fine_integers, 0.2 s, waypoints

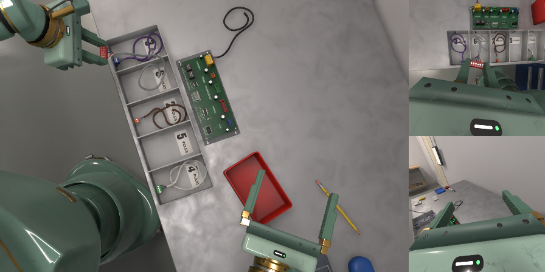R 466 -380 321, 95 28 -14, 29 -95 13, 110. L 474 80 200, 27 -34 -90, -76 -65 1, 29. Camera 397 -238 870, 9 6 -99, 59 -81 1
46646,-37956,32109,-22559,-4792,-19900,11000,47408,8026,19968,26188,-12004,5926,2926

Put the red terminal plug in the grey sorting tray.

46656,-37958,32094,-22558,-4794,-19904,11000,47254,8116,17322,26181,-12002,5944,46
